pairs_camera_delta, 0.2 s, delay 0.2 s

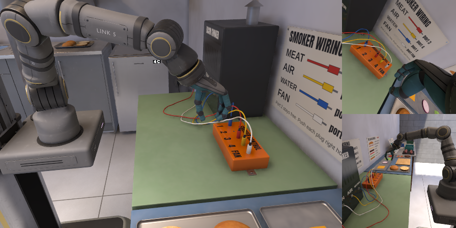R 98 6 550, 3 89 46, 99 -7 8, 26, tips 13 20 104, 20 59 105, 6 59 105. Base. Camera 456, -3 -89 -46

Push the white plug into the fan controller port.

done
